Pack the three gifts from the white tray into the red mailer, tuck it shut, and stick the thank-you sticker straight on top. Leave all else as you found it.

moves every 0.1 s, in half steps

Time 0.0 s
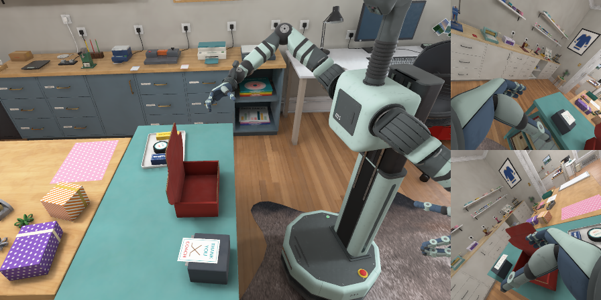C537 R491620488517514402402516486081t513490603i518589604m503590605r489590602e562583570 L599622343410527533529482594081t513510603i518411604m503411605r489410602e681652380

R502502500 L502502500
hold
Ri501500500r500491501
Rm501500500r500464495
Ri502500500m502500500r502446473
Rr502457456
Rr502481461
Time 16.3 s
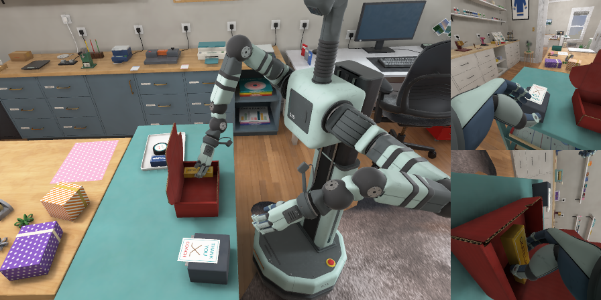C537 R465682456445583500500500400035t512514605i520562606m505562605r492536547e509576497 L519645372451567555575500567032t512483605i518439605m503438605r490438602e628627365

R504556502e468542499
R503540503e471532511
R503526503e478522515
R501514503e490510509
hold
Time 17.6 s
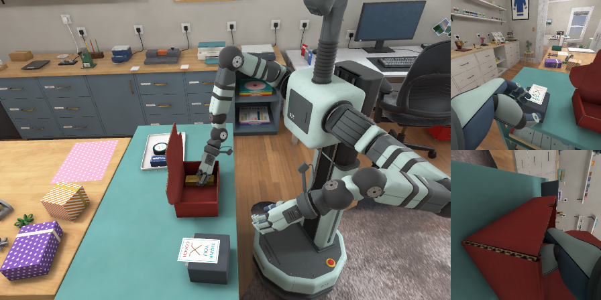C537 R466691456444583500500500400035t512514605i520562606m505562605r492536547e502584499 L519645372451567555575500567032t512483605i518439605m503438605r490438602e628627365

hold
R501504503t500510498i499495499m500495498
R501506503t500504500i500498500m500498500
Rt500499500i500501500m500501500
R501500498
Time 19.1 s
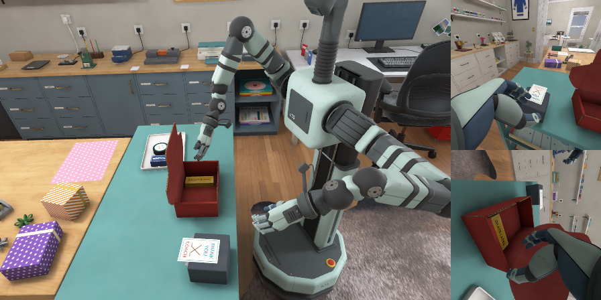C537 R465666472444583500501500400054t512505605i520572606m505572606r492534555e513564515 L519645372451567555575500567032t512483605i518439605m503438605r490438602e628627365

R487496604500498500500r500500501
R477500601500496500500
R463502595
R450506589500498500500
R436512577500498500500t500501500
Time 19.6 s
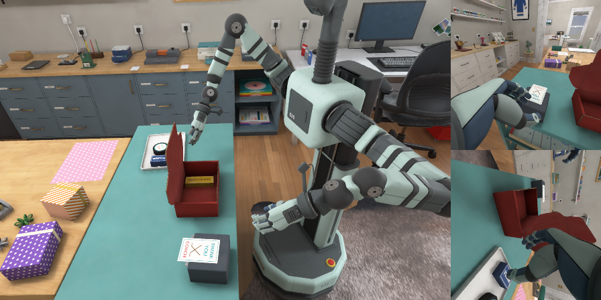C537 R456666497444583498503500400054t512505605i520572606m505572606r492534555e509565537 L519645372451567555575500567032t512483605i518439605m503438605r490438602e628627365

R421520559500498500500
R413526529500498500500
R410532502500498500500
R412536477500498500500
R419538460499498502500
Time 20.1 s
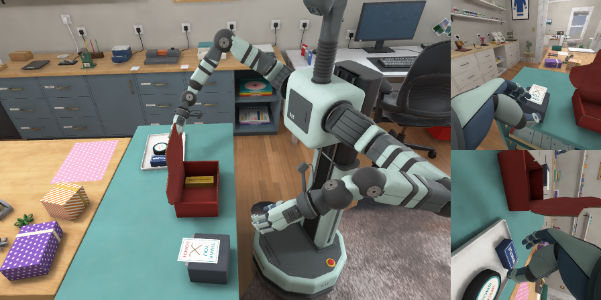C537 R432674499445583497506500400054t512506605i520572606m505572606r492534555e497579539 L519645372451567555575500567032t512483605i518439605m503438605r490438602e628627365

R432532457499498502500
R448526464
R472514479
hold
hold
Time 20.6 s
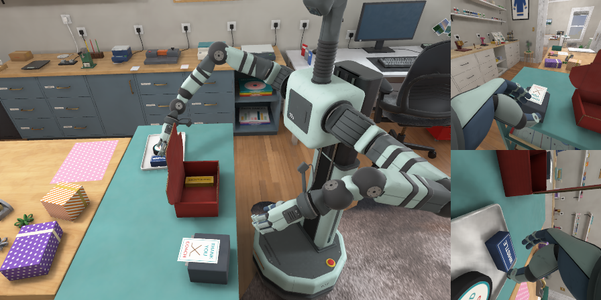C537 R423678493444583496507500400054t512506605i520572606m505572606r492534555e491590534 L519645372451567555575500567032t512483605i518439605m503438605r490438602e628627365

hold
R495506496
R489512491500498500500
R487516490
R489516491
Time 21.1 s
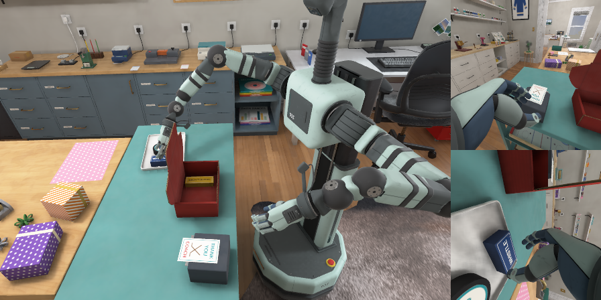C537 R421680491444583496508500400054t512506605i520572606m505572606r492534555e490593532 L519645372451567555575500567032t512483605i518439605m503438605r490438602e628627365

R493528495
R498538499
R501532503
R503518503
R502504510
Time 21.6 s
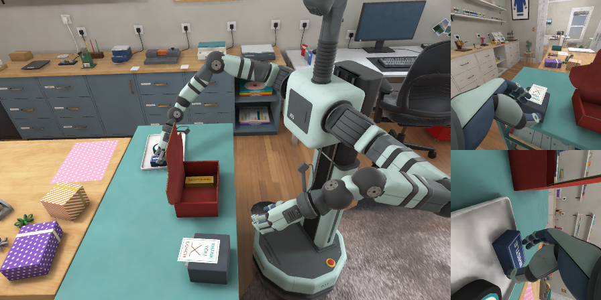C537 R420686490444583496507500400054t512506605i520572606m505572606r492534555e488598531 L519645372451567555575500567032t512483605i518439605m503438605r490438602e628627365

R502500516
R500496515
R500496509
R502498505
R503502503
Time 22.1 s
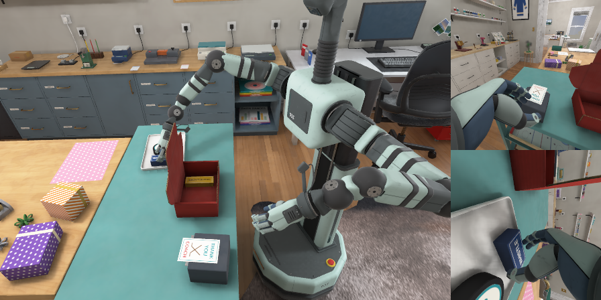C537 R420686492444583496507500400054t512506605i520572606m505572606r492534555e488598533 L519645372451567555575500567032t512483605i518439605m503438605r490438602e628627365

R503518499
R502534495
R502528495
hold
hold
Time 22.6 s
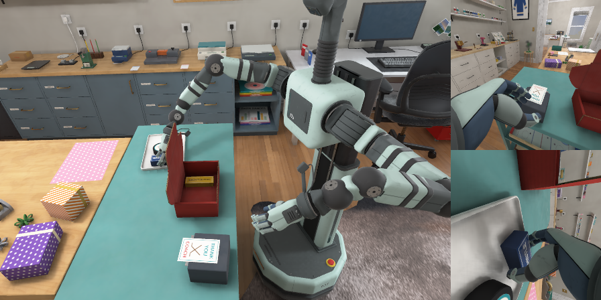C537 R420690491444583496507500400054t512506605i520572606m505572606r492534555e487601532 L519645372451567555575500567032t512483605i518439605m503438605r490438602e628627365

R501500503
hold
hold
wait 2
Rt500503500i500498500m500496500
Rt500504500i500497500m500495500
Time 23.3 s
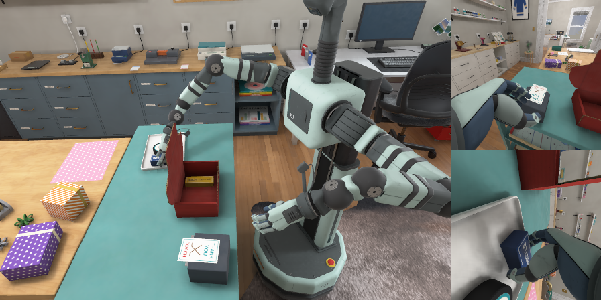C537 R420690491444583496507500400053t512506605i520572606m505572606r492534555e487601532 L519645372451567555575500567032t512483605i518439605m503438605r490438602e628627365

Rt500504500i500496500m500495500
Rt500504500i500496500m500494500
Rt500504500i500496500m500494500
Rt500504500i500495500m500494500
Rt500499500i500495500m500500499
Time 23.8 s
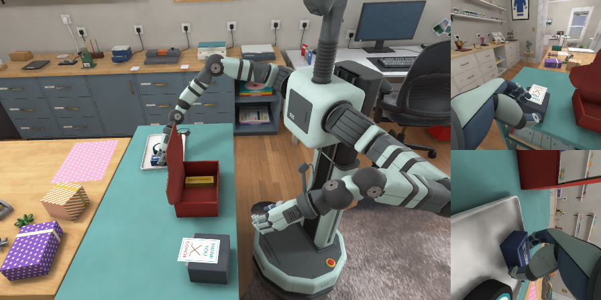C537 R420690491444583496507500400043t512510605i520566606m505565606r492534555e487601532 L519645372451567555575500567032t512483605i518439605m503438605r490438602e628627365

Ri500494500
Rt500504500i500498500m500496499
Rt501511499i500497499m500494499r500500498
Rt501517498i499496499m500492499
Ri499495499r500500497
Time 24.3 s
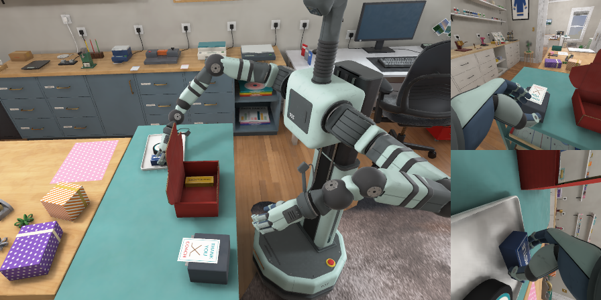C537 R420690491444583496507500400041t512510605i520564605m505564605r492534554e487601532 L519645372451567555575500567032t512483605i518439605m503438605r490438602e628627365

R502494501i499494499m500492498
R502480501r500500498
R505454504r500500498
R510424507
R529418519r500500498e532422523
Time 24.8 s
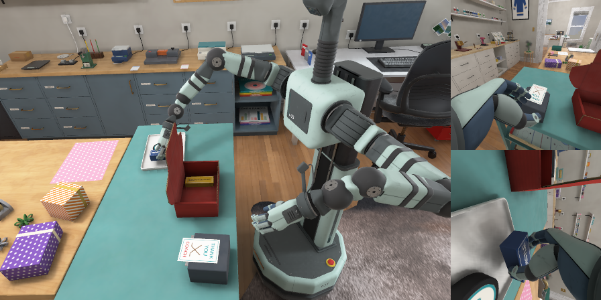C537 R420681492444583496507500400040t513511605i520564605m506563605r492534551e490593533 L519645372451567555575500567032t512483605i518439605m503438605r490438602e628627365

R557436538
R578460552500502500500r500501498
R588474554
R594480539500502500500
R599482519r500501499
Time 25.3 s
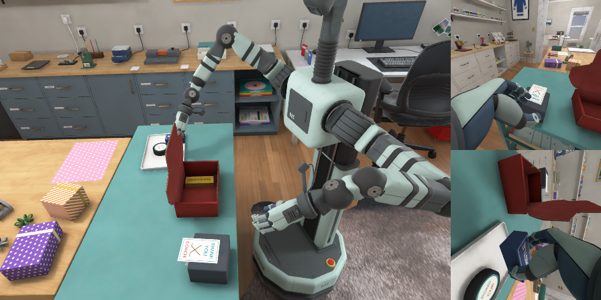C537 R440669503444583497506500400040t513511605i520564605m506563605r492535548e501574541 L519645372451567555575500567032t512483605i518439605m503438605r490438602e628627365

R601486494501502498500
R598488471
R593492453500502500500
R585496441500502500500
R572498427
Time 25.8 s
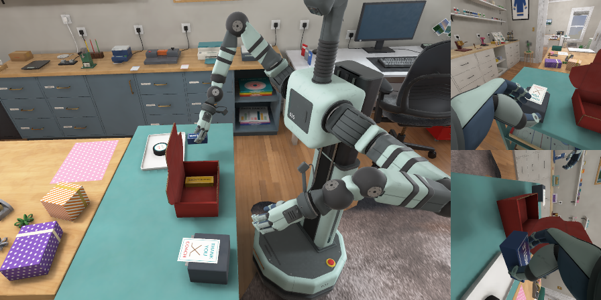C537 R465666494444583498504500400040t513511605i520564605m506563605r492535548e510564536 L519645372451567555575500567032t512483605i518439605m503438605r490438602e628627365

R555502415501502498500
R537504405
R518508399500502500500
R499508397
R486510398498502499500
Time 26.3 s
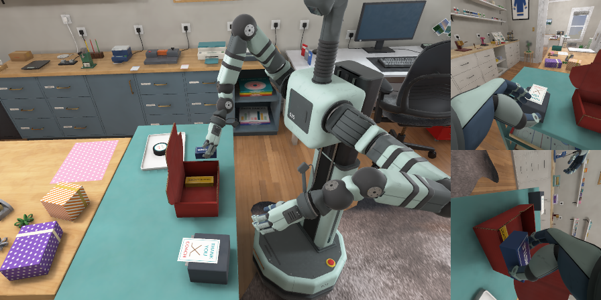C537 R473667468444583499502501400040t513511605i520564605m506563605r492535548e516562512 L519645372451567555575500567032t512483605i518439605m503438605r490438602e628627365

R478510401 L500500504
R478510401498502499500e501528444
R478510410e490530463
R480508421499502502500e478530480
R487506446e480524491
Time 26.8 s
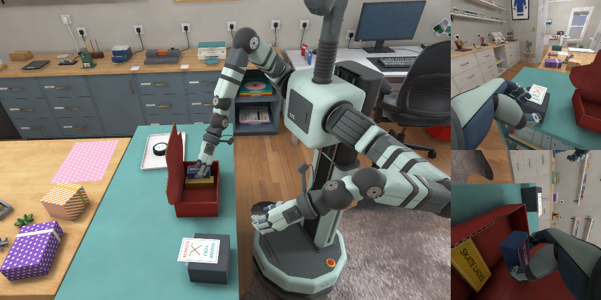C537 R467669443445583500501500400040t513511605i520564605m506563605r492535548e514570498 L519645372451567555575500567032t512483605i518439605m503438605r490438602e628627365

R494502478e490512498
Re497502501
hold
hold
hold
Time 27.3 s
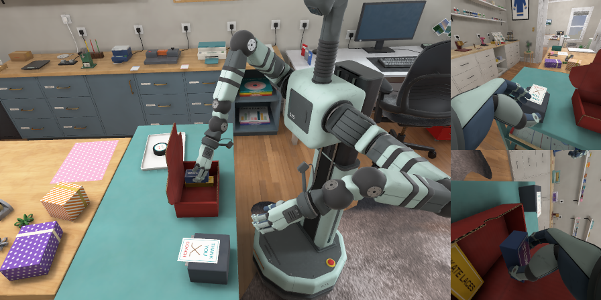C537 R466669440444583500501500400040t513511605i520564605m506563605r492535548e513571498 L519645372451567555575500567032t512483605i518439605m503438605r490438602e628627365

hold
R501502503
hold
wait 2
R495516502
R490532502
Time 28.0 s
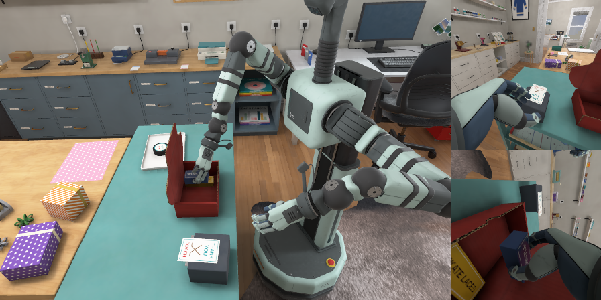C537 R465672440444583500501500400040t513511605i520564605m506563605r492535548e512572497 L519645372451567555575500567032t512483605i518439605m503438605r490438602e628627365

R492548503
R497558503
R501564503
R504560502e469548495
R504548511e466538513
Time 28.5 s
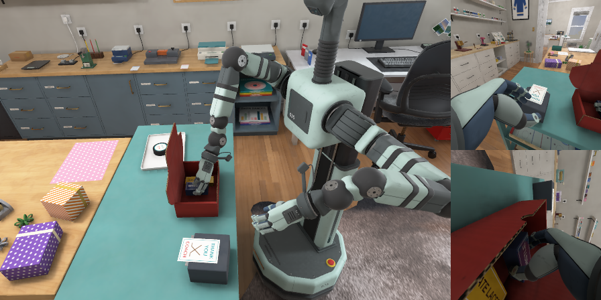C537 R465686439444583500501500400040t513511605i520564605m506563605r492535548e505583494 L519645372451567555575500567032t512483605i518439605m503438605r490438602e628627365

R500532520e473526517
R501518522e486512511
R502510516
R502504510t500514498i500494499m499491497r500501499
hold
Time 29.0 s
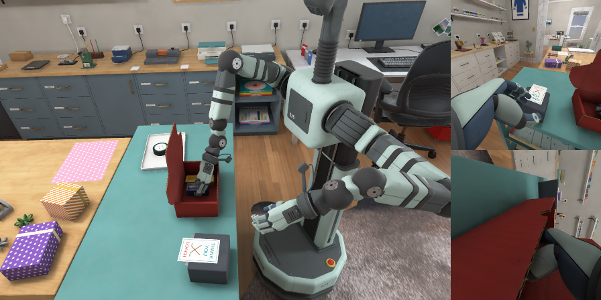C537 R465690443444583500501500400040t512511605i520564605m505563605r492536547e501587497 L519645372451567555575500567032t512483605i518439605m503438605r490438602e628627365

hold
hold
R501504503t500507499i500497500m500496499
Rt500501500i500501500m501500500
R502504501t500499500m500501500
R501500498i500501500m500501500
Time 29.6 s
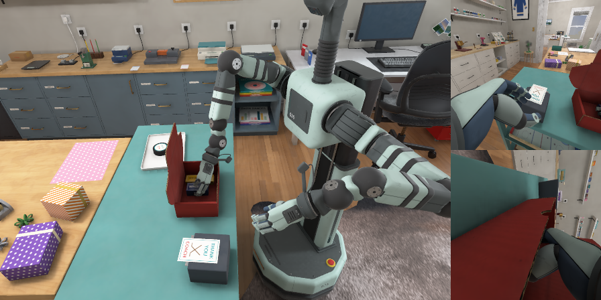C537 R464691443444583500500500400043t512509604i520565605m505564605r492536547e501587497 L519645372451567555575500567032t512483605i518439605m503438605r490438602e628627365

R502492496i500501500
R502480496t500499500i500502500m500501500
R501458498t500496500i500505500m500505500r500500501
R501434503t500492500i500509500m500510500r500499504
R504414511t500491500i500511500m500512500
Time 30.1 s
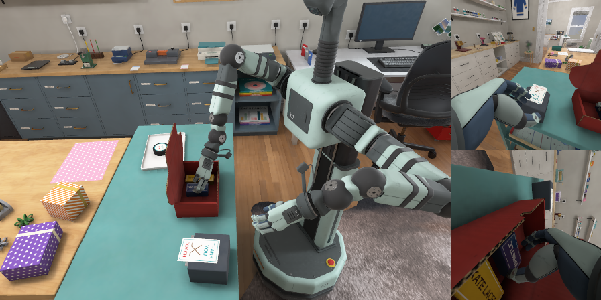C537 R464682442444583500501500400052t512505605i520570606m505570605r492536548e505580499 L519645372451567555575500567032t512483605i518439605m503438605r490438602e628627365

R506410520500504500500t500490500i500512500m500512500r500499504
R509430530496514494500t500490499i500511500m500512500r500499504
R511460540495526487500t500491499i500511499m500511500r500499504
R513482549494532484500m500508500r500499503
R514492557494534484500m500505500
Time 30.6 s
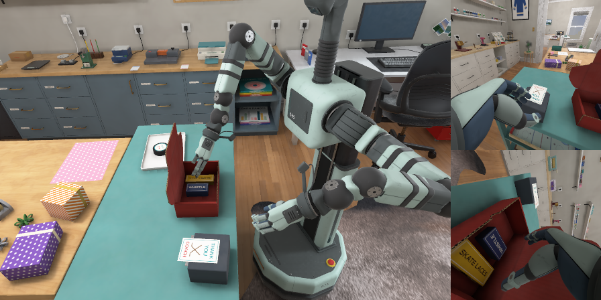C537 R467666451451587505484497401081t512490603i520588605m505588605r492534554e512567507 L519645372451567555575500567032t512483605i518439605m503438605r490438602e628627365

R517496562494534484500
R518498563494534484500r500500501
R518498564494534484500
R516498564493532486500
R512500562493532486500
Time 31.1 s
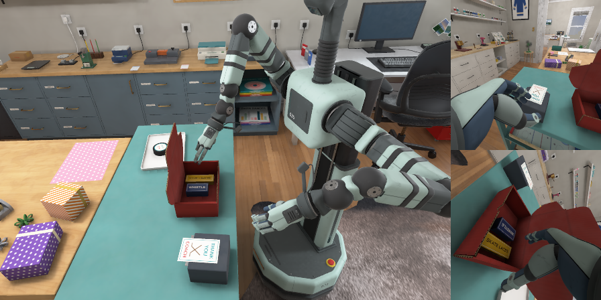C537 R472665467467594512454496411081t512490603i520589604m505590605r492534556e516561515 L519645372451567555575500567032t512483605i518439605m503438605r490438602e628627365

R508500560494534484500
R503500558492534483500
R497500556492534483500
R492502553493532486500
R487502553490532487500
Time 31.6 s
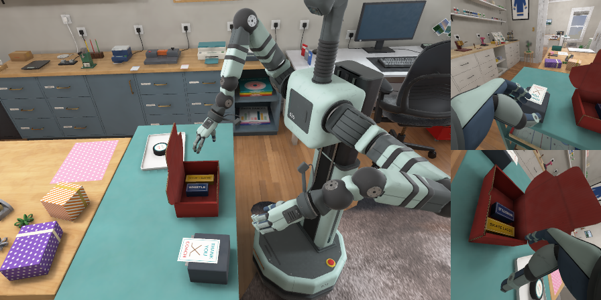C537 R472665482485598513429498430081t512490603i520589604m505590605r492534556e517559524 L519645372451567555575500567032t512483605i518439605m503438605r490438602e628627365

R481502553487534490500
R475502552486534492500e491506546
R469504552485534494500
R461504549485532495500
R455504543485532495500
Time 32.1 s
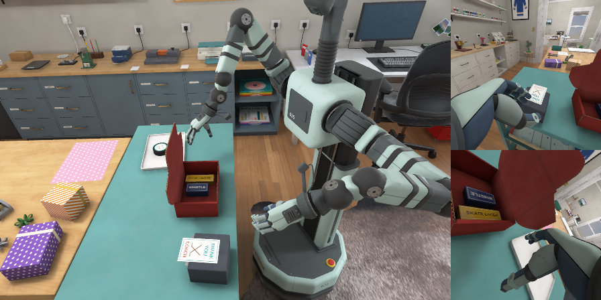C537 R465666495495600502411497455081t512490603i520589604m505590605r492534556e514561535 L519645372451567555575500567032t512483605i518439605m503438605r490438602e628627365

R451506542485534494500
R447508540485534494500
R445508537483534495500
R443510536483534495500
R443514534485532495500
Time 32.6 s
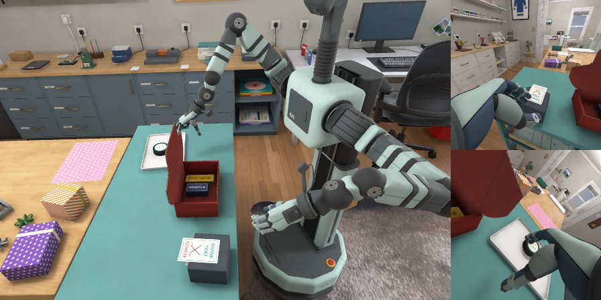C537 R451668504500599488401498485081t512490603i520589604m505590605r492534556e509566542 L519645372451567555575500567032t512483605i518439605m503438605r490438602e628627365

R445516530484532497500
R447516527484534502500
R448516523483534504500
R447518521483534504500
R447520521485534504500
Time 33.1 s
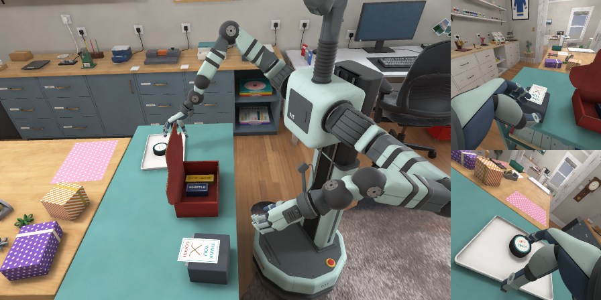C537 R436672510494596473401499516081t512490603i520589604m505590605r492534556e502574544 L519645372451567555575500567032t512483605i518439605m503438605r490438602e628627365

R446522518484532506500
R445522515484532506500
R445524515485534504500
R453522512485530504500
R463518510488524503500
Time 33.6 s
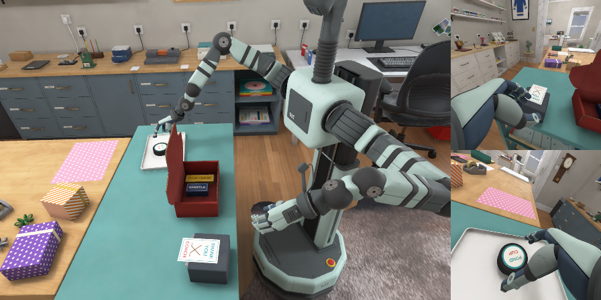C537 R421677513481591464411500545081t512490603i520589604m505590605r492534556e495584542 L519645372451567555575500567032t512483605i518439605m503438605r490438602e628627365

R480510506492514503500
R494504504
R501500503
hold
hold
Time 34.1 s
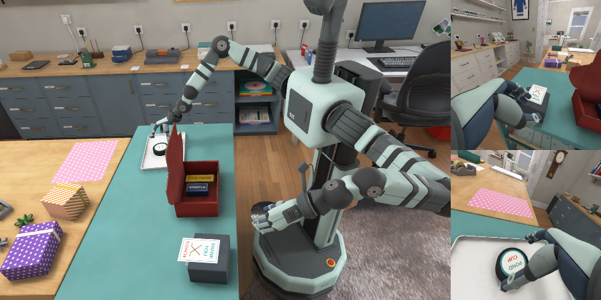C537 R418678514478590462414500550081t512490603i520589604m505590605r492534556e494586542 L519645372451567555575500567032t512483605i518439605m503438605r490438602e628627365

hold
R498522499
R496540498
R496548498
R498544499500502500500
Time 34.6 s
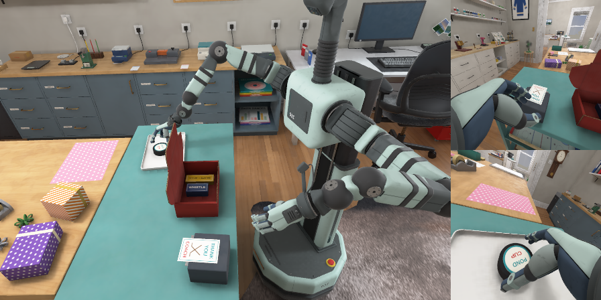C537 R417686513478590462414500550081t512490603i520589604m505590605r492534556e491591540 L519645372451567555575500567032t512483605i518439605m503438605r490438602e628627365

R500538500
R501528503
R503516503
hold
hold
R502502501
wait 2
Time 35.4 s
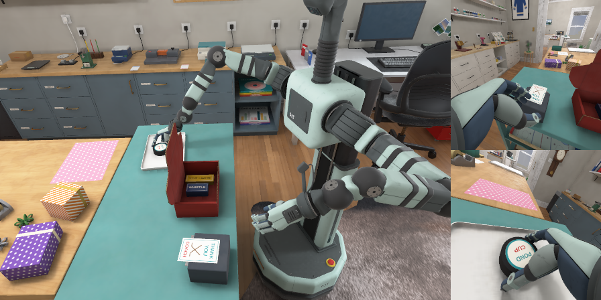C537 R417691513478590462414500551081t512490603i520589604m505590605r492534556e489595538 L519645372451567555575500567032t512483605i518439605m503438605r490438602e628627365

hold
R502500501
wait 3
Rt500508501i500497501m500496500
Rt500509501i500495501m500495500
Rt500508501
Rt500506500i500495500m500495500
R502502501t500505500i500501500m500495500
